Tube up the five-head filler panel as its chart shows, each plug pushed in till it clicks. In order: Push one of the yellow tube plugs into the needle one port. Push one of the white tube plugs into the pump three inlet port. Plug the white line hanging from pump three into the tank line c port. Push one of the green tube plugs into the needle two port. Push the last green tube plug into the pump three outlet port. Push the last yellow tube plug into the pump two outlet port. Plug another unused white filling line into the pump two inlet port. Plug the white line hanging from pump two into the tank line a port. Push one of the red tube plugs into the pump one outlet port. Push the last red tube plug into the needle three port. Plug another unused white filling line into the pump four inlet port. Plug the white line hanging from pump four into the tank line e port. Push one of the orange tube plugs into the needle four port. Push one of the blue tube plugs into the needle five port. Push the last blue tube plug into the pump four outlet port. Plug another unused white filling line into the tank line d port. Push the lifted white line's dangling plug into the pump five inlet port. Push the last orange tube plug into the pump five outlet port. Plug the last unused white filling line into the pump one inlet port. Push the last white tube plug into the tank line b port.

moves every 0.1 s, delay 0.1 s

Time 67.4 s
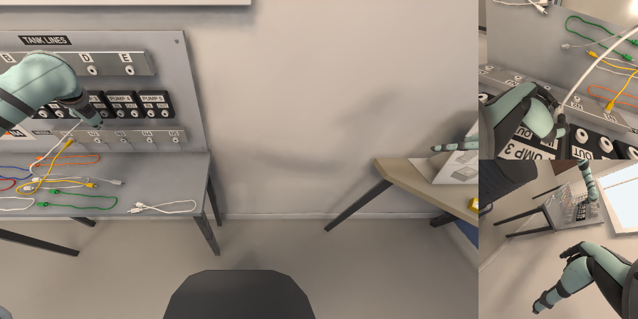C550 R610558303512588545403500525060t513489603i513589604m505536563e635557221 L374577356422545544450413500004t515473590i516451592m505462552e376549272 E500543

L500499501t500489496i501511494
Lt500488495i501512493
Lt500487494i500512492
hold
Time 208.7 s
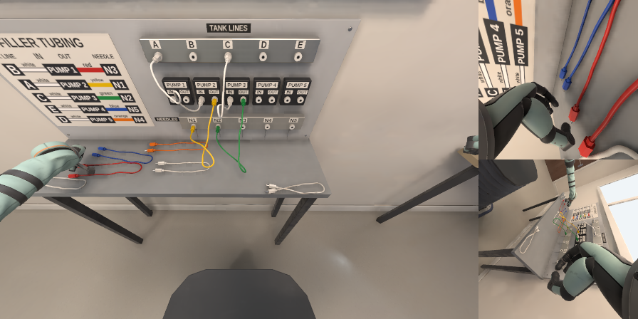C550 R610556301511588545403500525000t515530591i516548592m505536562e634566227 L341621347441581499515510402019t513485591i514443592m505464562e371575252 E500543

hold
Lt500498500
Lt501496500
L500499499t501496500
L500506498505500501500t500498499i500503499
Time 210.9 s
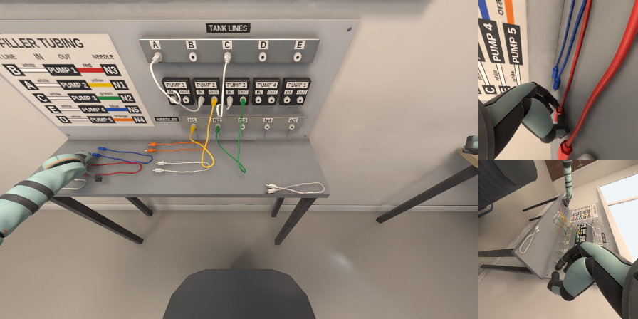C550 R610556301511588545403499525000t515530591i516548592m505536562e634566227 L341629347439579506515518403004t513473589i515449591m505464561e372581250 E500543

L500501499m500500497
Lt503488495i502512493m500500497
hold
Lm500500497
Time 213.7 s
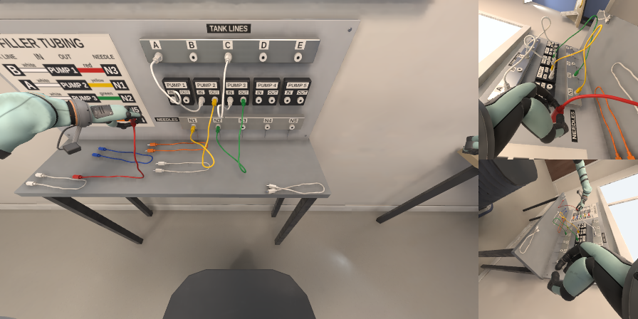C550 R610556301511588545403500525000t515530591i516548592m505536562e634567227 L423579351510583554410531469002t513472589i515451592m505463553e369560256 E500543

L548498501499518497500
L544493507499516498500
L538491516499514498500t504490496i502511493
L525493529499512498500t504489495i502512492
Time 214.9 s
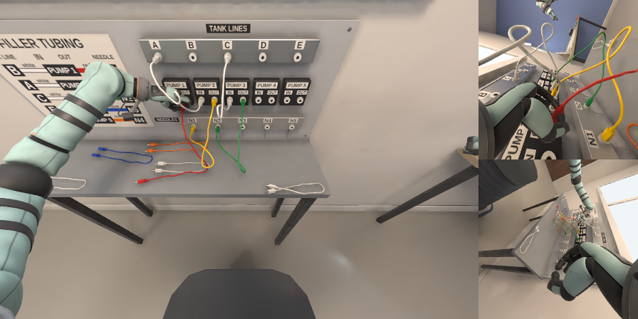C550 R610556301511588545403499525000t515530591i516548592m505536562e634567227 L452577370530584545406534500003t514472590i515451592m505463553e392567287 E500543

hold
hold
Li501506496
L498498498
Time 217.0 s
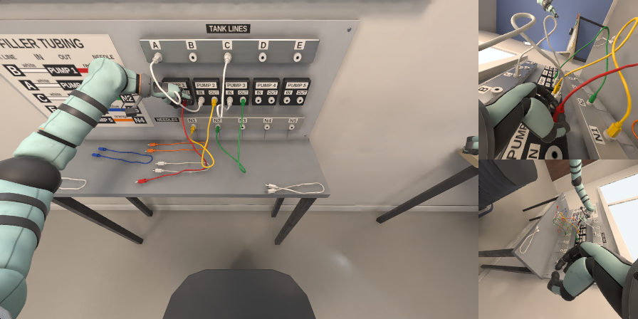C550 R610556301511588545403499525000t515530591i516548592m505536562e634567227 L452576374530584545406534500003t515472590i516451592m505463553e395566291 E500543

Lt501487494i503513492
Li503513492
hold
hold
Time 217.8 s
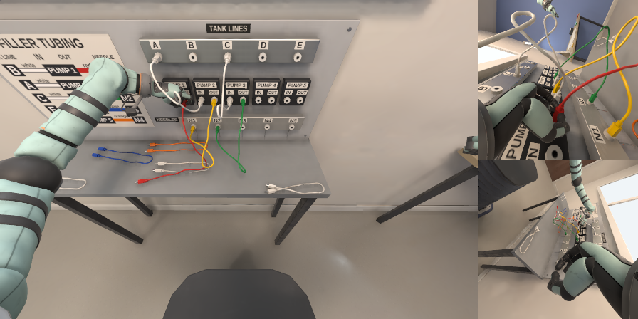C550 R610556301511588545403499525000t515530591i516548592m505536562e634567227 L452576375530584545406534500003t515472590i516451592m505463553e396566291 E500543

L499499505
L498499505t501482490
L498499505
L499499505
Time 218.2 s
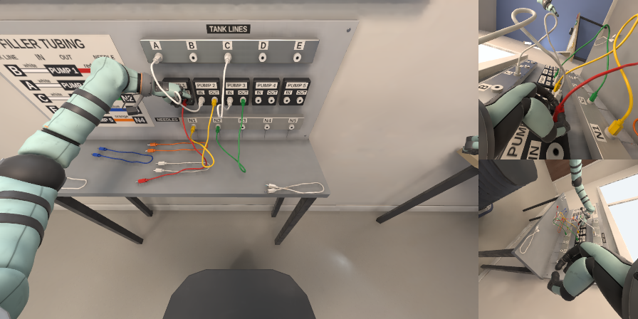C550 R609557302511588545403499525000t515530591i516548592m505536562e633567228 L452576376530584545406534500003t515472590i516451592m505463553e397566293 E500543

L499499505
L499498504
hold
hold
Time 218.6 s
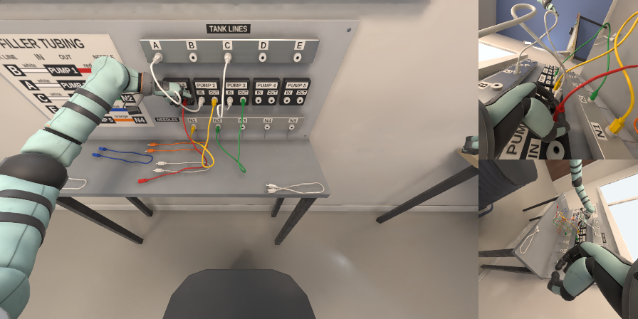C550 R610556301511588545403499525000t515530591i516548592m505536562e634567228 L453576377530584545406534500003t515472590i516451592m505463553e398566293 E500543

L499497504
hold
L499498504
Lt501482489
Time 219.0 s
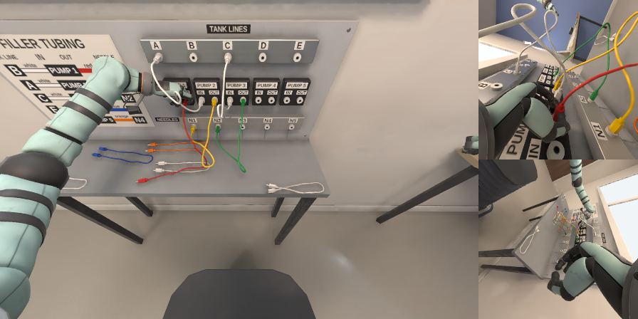C550 R610556302511588545403499525000t515530591i516548592m505536562e634567228 L453576377530584545406534500003t516472590i516451592m505463553e398566294 E500543

hold
hold
L499498500t501485492i503515490
L499498497t500488494i502513492
L499498497t501490495i502511493
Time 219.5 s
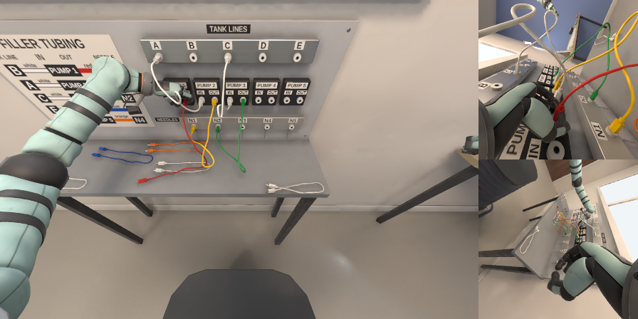C550 R610557301511588545403499525000t515530591i516548592m505536562e634567227 L453576376530584545406534500003t515472590i515451592m505463553e397566292 E500543

Lt501493497i502508496
Lt500497499i500503499
L499498499t500501500i499500500
Lt500501500i499499500
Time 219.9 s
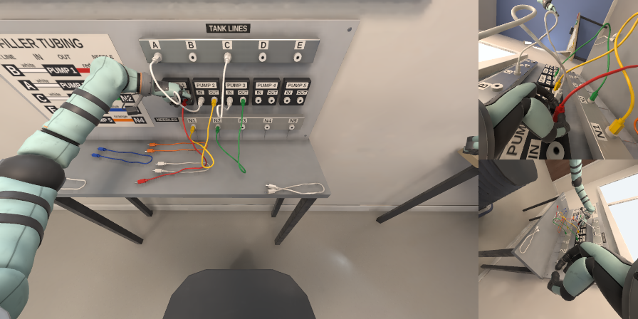C550 R610556301511588545403499525000t515530591i516548592m505536562e634567227 L452576376530584545406534500004t515473590i515450592m505463553e397566292 E500543

Lt500502500i500498500
Lt500502500i500498500
Lt499505501i499494499m500500501
Lt499504500i499494499m500501505
Lt499502500i499496500m500500505
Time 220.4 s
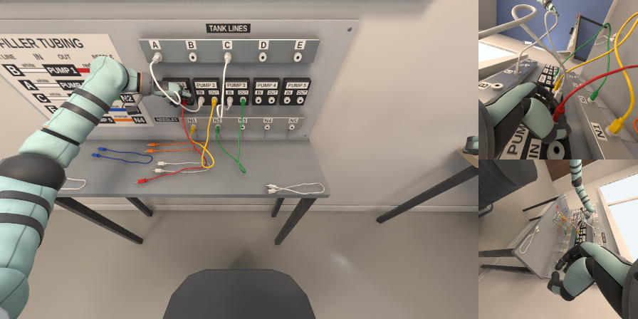C550 R610556301511588545403499525000t515530591i516548592m505536562e634567227 L452576376530584545406534500011t515477591i515445592m505463553e397566292 E500543

L498497497i500499500m500500505
L494492491m500500505
L487487484t500497500i500503500m500500505e483494489
L474487477500497500500t501495500i501505500m500500503
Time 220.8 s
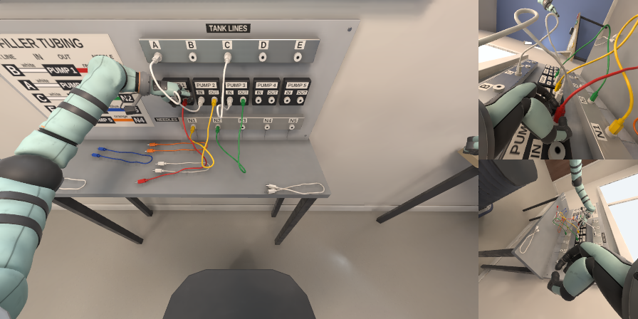C550 R609556301511588545403499525000t515530591i516548592m505536562e633567226 L451574373530584545406534500013t514478590i514443592m505463560e393564289 E500543

L462492472500493501500
L453500470501486503500i501505500
L449507471501480505500i500505500
L449511472500476507500t500499500
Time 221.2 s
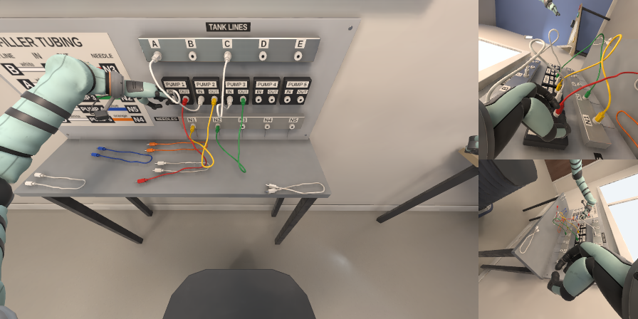C550 R610556301511588545403499525000t515530591i516548592m505536562e634566226 L434572362519584550406531485005t515473590i515449592m505463562e376561270 E500543

L452511475499475507500t500498500i500502500
L454510479499474507500t500497500
L456509482498474508500t500501500i500501500
L457508483497474508500t500499499i501503499m500500499
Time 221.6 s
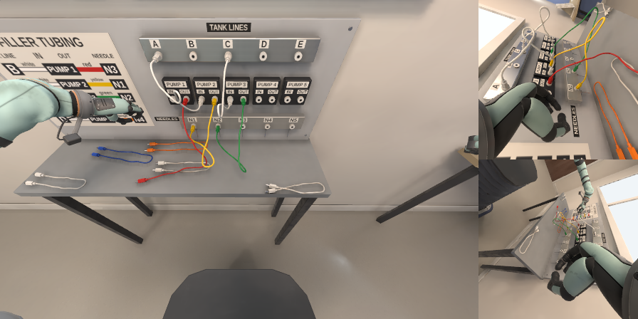C550 R610556301511588545403499525000t515530591i516548592m505536562e634566227 L412577352490585551416521449002t515471590i515451592m505463562e367549251 E500543

L457506485497474507500t500499500i500500499m499500500
L458505486497473506500t500498499i500501499
L457506487495473506500t500498501i500499501m500500501
L456505489495473506500i500499501
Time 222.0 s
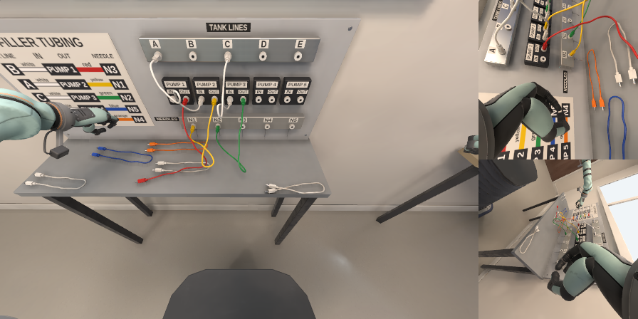C550 R610556301511588545403499525000t515530591i516548592m505536562e634566227 L392581345463585538442510419000t515471590i516453591m505463562e366538243 E500543

L455505489494473506500
L454505488493472506500
L452505488493472505500
L449506488493473504500
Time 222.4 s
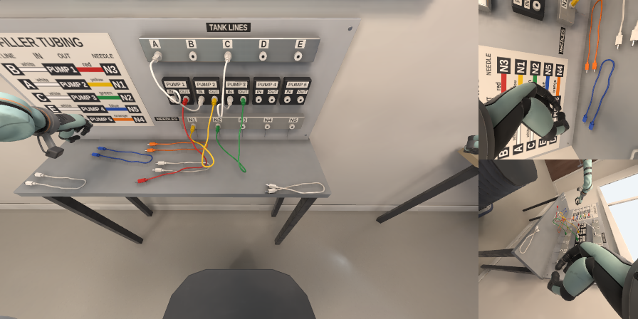C550 R610556301511588545403499525000t515530591i516548592m505536562e634566227 L372584340446584511478499402000t515470591i516452592m505463563e366538243 E500543

L447506487493474503500
L447506487493476502500
L449506487493479502500
L456505489495484501500
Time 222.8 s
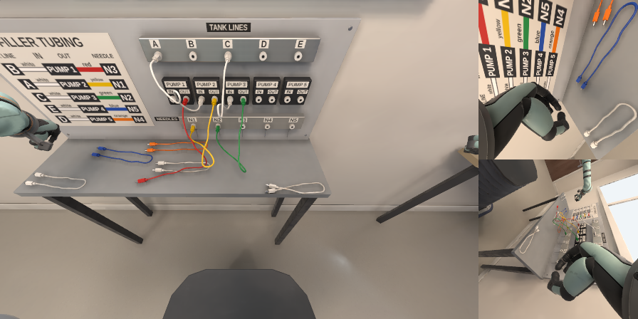C550 R610556301511588545403499525000t515530591i516548592m505536562e634566227 L348587333445582482515489402000t515469591i516452592m505463563e366542246 E500543

L467504491496489501500
L482502494498494501500
hold
hold
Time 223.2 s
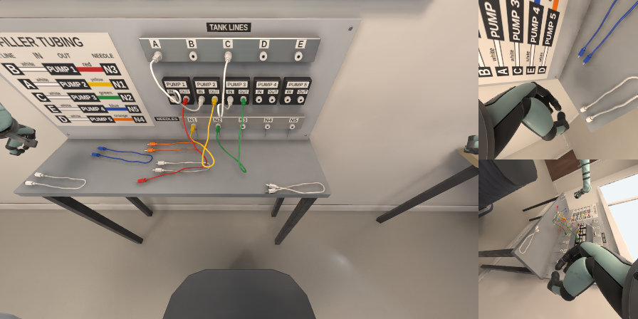C550 R610556301511588545403500525000t515530591i516548592m505536562e634566227 L336588330448580471529485406000t515469591i516452592m505463563e367543247 E500543

hold
hold
hold
L500499500
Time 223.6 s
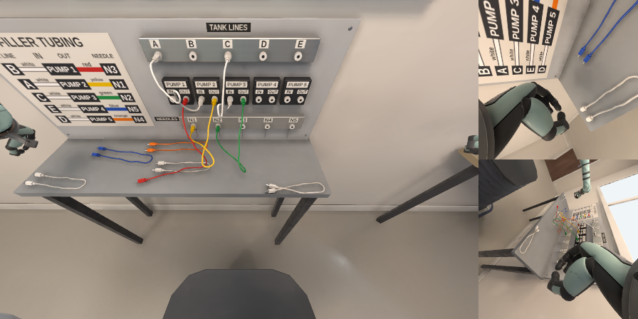C550 R610556301511588545403500525000t515530591i516548592m505536562e634566227 L337588330447580471529485406000t515469591i516452592m505463563e367543247 E500543

L501499500
hold
hold
hold
B500497500
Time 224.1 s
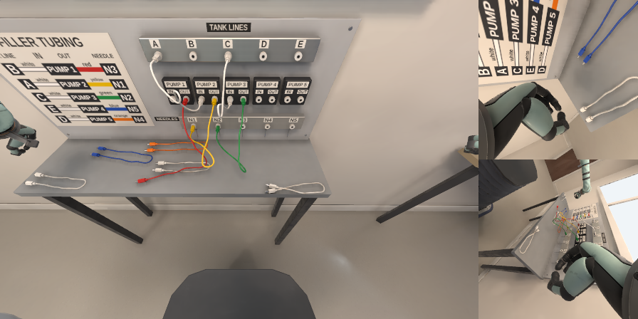C550 R610556301511588545403500525000t515530591i516548592m505536562e634566227 L337589330447580471529485406000t515469591i516452592m505463563e367544247 E500543

B500489500
B499477500
B499465500
B499455500
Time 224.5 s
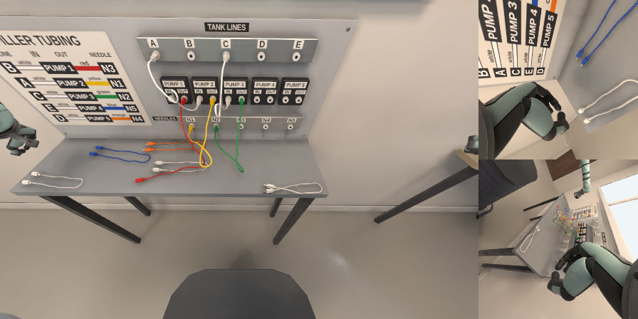C550 R611555301512588545403500525000t515530591i516548592m505536563e639567227 L338590330448580471529484406000t515469591i516452592m505463563e372544247 E500543

B499447500
B499441500
B498437500
B498436500
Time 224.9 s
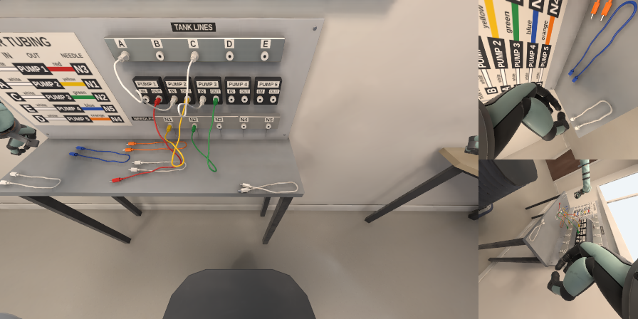C550 R610556301511588545403499525000t515530591i516548592m505536563e638566227 L337588330447580471529485406000t515469591i516452592m505463563e370544247 E500543

B499438499
B499442499
B498448500
B499456500
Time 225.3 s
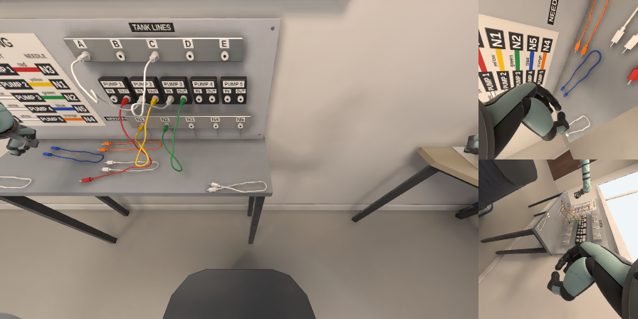C550 R609556301511588545403499525000t515530591i516548592m505536563e635566227 L336588330447580471529485406000t515469591i516452592m505463563e368544247 E500543

B499467500
B499479500
B500490500
hold
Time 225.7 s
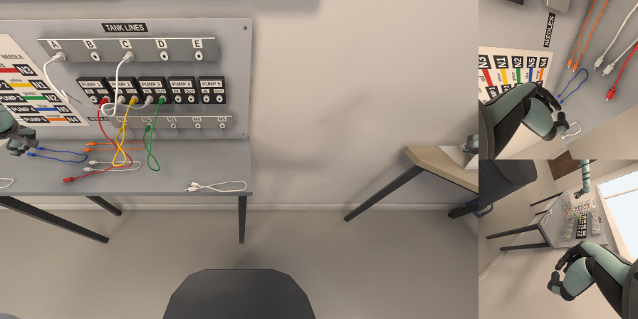C550 R609556301511588545403499525000t515530591i516548592m505536562e632566227 L336588330447580471529485406000t515469591i516452592m505463563e365544248 E500543

L497501500
hold
hold
hold
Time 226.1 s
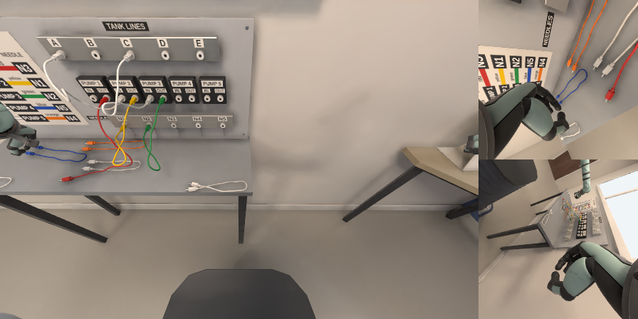C550 R610556301511588545403500525000t515530591i516548592m505536563e635566227 L337589330448580471529485406000t515469591i516452592m505463563e367544247 E500543

hold
hold
hold
hold
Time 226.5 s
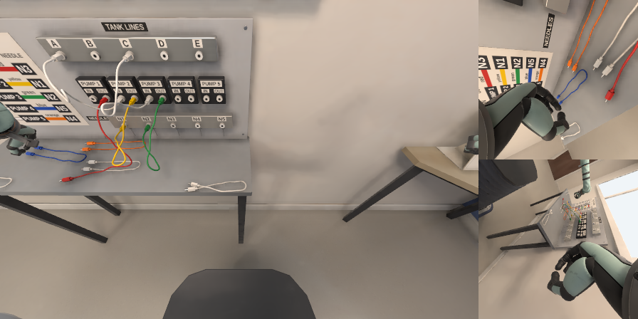C550 R610556301511588545403499525000t515530591i516548592m505536563e634566227 L337588330447580471529485406000t515469591i516452592m505463563e366544248 E500543

L502513499
L505529498
L504540498
L502546499
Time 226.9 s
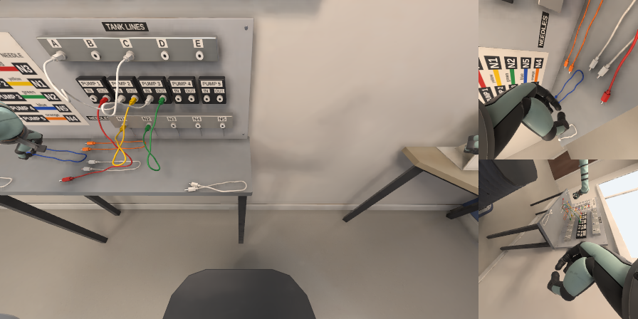C550 R610556301511588545403499525000t515530591i516548592m505536562e634566227 L338597330447580471529485406000t515469591i516452592m505463563e366548248 E500543

L500544499500499500500
L500538499t499503500i499497500
L500528499t499509501i498492500
L501519499t500508500i499492500
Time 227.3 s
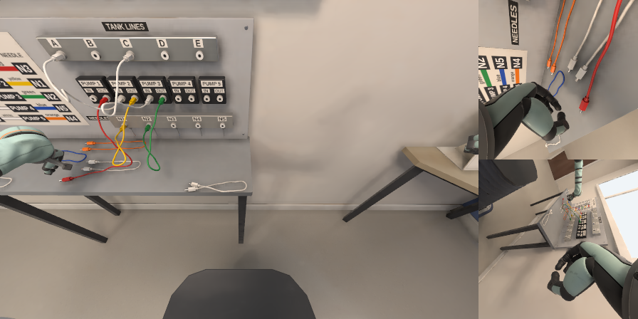C550 R610556301511588545403500525000t515530591i516548592m505536562e634566227 L338616330448580470530484406002t515471591i515450592m505463563e367557250 E500543

L501511498
L500505499t500502499
L500501499
hold
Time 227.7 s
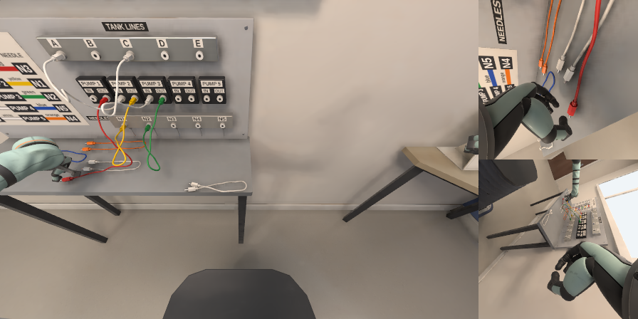C550 R610556301511588545403500525000t515530591i516548592m505536562e634566227 L338621330448580470530484406012t515478591i514443592m505463563e367560251 E500543

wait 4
L500498499
hold
hold
L500506499500503500500
L499514500500504500500
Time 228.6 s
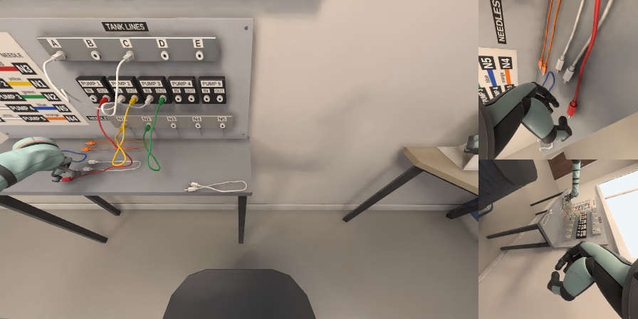C550 R610556301511588545403500525000t515530591i516548592m505536563e634566227 L338621330447580470530485406012t514478590i514443592m505463563e367560250 E500543

L499515500500503499500
L500512500
L500509499
L500505499
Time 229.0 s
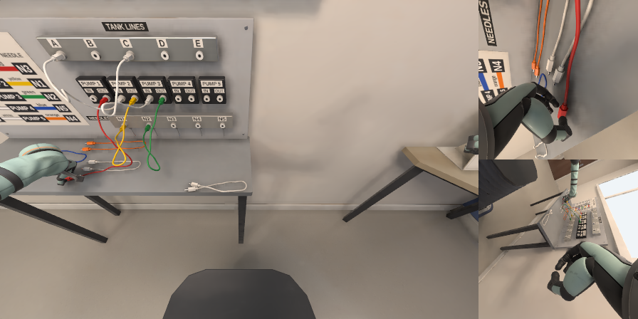C550 R610556301511588545403500525000t515530591i516548592m505536562e634566227 L338628331447580472526484405012t514478590i514443592m505463563e368563251 E500543

hold
hold
Lt500497500i500503500
Lt500495500i500505500
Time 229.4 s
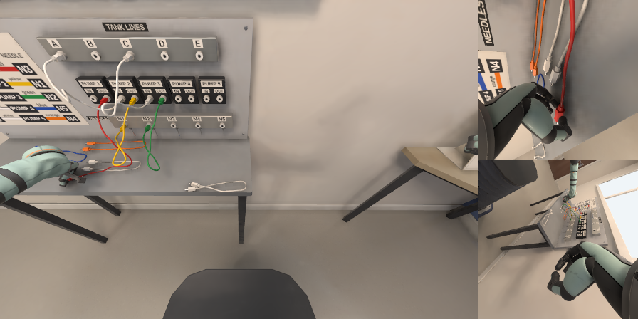C550 R610556301511588545403499525000t515530591i516548592m505536563e634566227 L338628331447580472526484405012t514478590i514443591m505463563e368564251 E500543

hold
L500501498i500505500
Li500504500
Lt500503500i500500501
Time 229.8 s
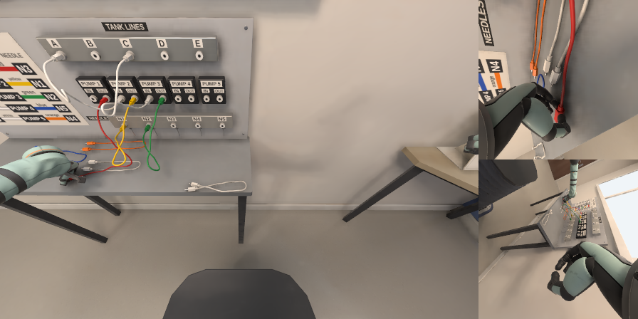C550 R610556301511588545403499525000t515530591i516548592m505536562e634566227 L338628331447580473526485405005t514473591i515448591m505463563e368564251 E500543

Lt501498498i501504498m500500499
Lt501492496i501508496m500500497
Lt501487494i502512494
Lm500500497
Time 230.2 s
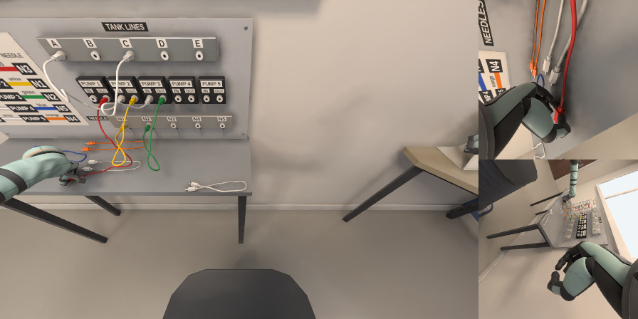C550 R610556301511588545403499525000t515530591i516548592m505536563e634566227 L338628331447580472526484405004t515473590i515450590m505463561e368564251 E500543

Lm500500497
Lt502488494i502511495
Lm500500497
L500499499
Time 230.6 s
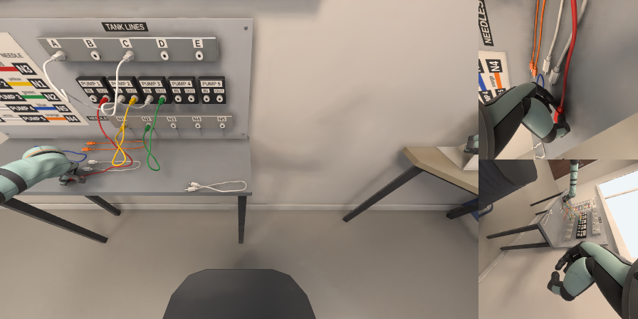C550 R610556301511588545403499525000t515530591i516548592m505536563e634566227 L338628331447580472526484405004t515473590i515450591m505463557e368564251 E500543

L501490497
L503479495m500500498
L507466493499502500500t500491496i501507497m500500498
L512458490497506499500t500493496i501506497m500500498
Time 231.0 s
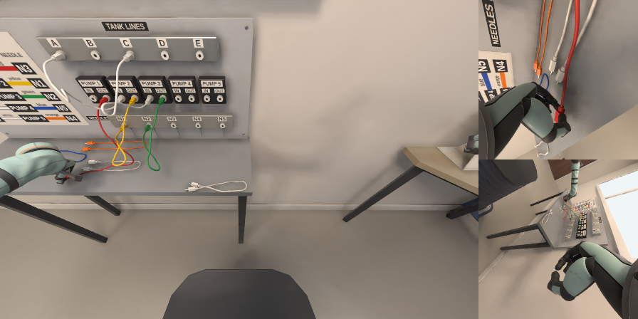C550 R610556301511588545403500525000t515530591i516548592m505536563e634566227 L340620329447580473525484404004t515473591i515451591m505463555e367557248 E500543

L519457488496508498500t500491495i501507496m500499498
L525460486495510498500t501490495i502508496
L531465484494512498500t501489494i502509495
L536470484493512498500t501487493i502511494
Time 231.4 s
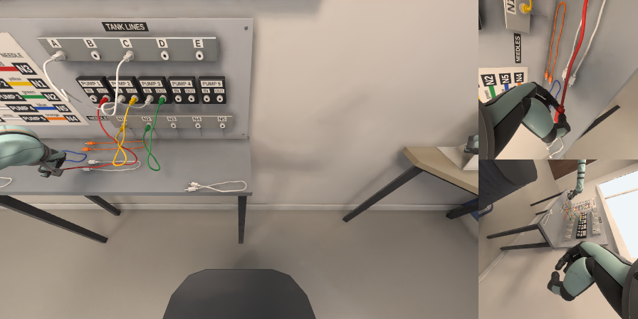C550 R610556301511588545403500525000t515530591i516548592m505536563e634566227 L350604324444579476509477403004t515473590i516451591m505462553e366542242 E500543

L540475484492513498500
L542479484492514498500t501486493i502512494
L544483485492515499500
L546486486491516499500
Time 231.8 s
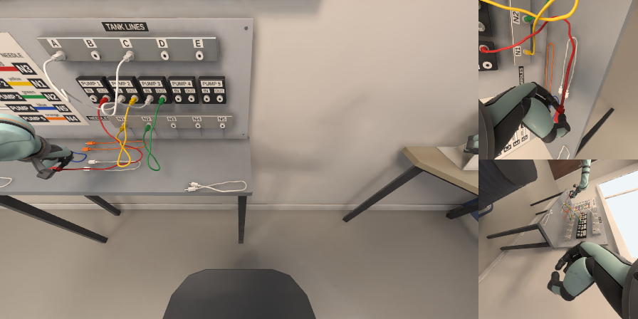C550 R610556301511588545403500525000t515530591i516548592m505536563e634566227 L368595317440577479489466407004t515473591i515451591m505462553e367532239 E500543

L547489488491516499500
L547492490491517500500
L548495491490518501500
L548496492490518502500
